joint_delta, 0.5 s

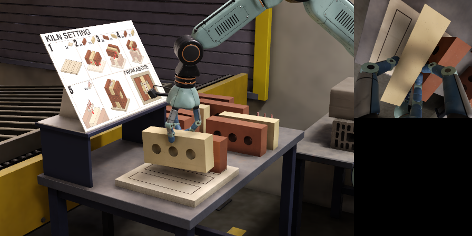R joints -38 34 84 -14 48 133, 456 352 146, 12 0 -99, 6 -100 0, 40, tips 0 -40 147, 14 19 141, -7 20 141. Torso joints 198. Base. Camera -407 1524 633, 57 -77 -29, -80 -60 0

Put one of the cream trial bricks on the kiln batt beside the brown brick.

R509498554486419530485t500541481i485480488m517476483 B500500500
